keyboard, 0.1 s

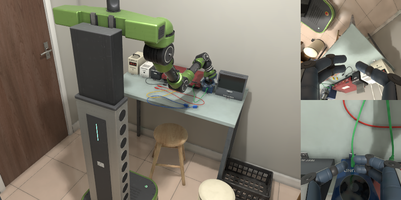R 451 936 1681, 1 100 8, -94 -1 34, 11, tips 0 -15 129, 12 14 130, -12 13 131. L -289 802 1771, 30 95 6, -21 0 98, 18, tips 0 18 129, 12 -17 130, -12 -17 130. Base. Camera 1003, 1 53 85, 100 -2 0

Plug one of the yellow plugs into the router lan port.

R> d8 r3 s15 e6
